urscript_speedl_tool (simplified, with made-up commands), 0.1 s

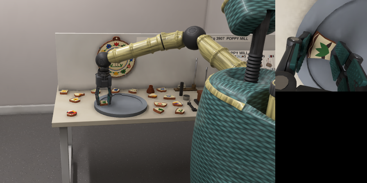R -162 672 1567, 0 100 0, 97 0 23, 50. Base. Camera 711, 1 36 93, 100 -4 0

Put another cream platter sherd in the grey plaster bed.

speedl(in_tool([0.002, 0.000, -0.027, 0.00, 0.00, 0.00]), a=5)
rq_move(122)
set_base([0.000, 0.000, 0.00])
